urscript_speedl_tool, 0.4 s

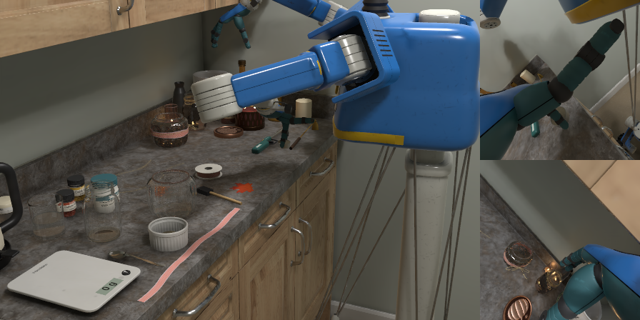R -36 327 2028, 0 100 0, -95 0 31, 96, tips 15 -12 123, 21 106 124, 4 106 125. L 110 568 1702, 2 100 3, -45 3 -89, 48, tips 123 -14 25, 17 -52 126, 4 -101 126. Camera 652, -1 34 94, 100 2 0

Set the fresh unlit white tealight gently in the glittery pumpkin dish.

speedl(in_tool([0.000, 0.000, 0.000, 0.00, 0.00, 0.00]), a=5) # right
rq_move(0) # right
set_thumb([0.000, 0.000, 0.000]) # right
set_index([0.000, 0.000, 0.000]) # right
set_middle([0.000, 0.000, 0.000]) # right
speedl(in_tool([-0.178, -0.034, -0.083, -0.03, -0.02, -0.46]), a=5) # left
rq_move(128) # left
set_thumb([0.000, 0.000, 0.000]) # left
set_index([0.000, 0.000, 0.000]) # left
set_middle([0.000, 0.000, 0.000]) # left
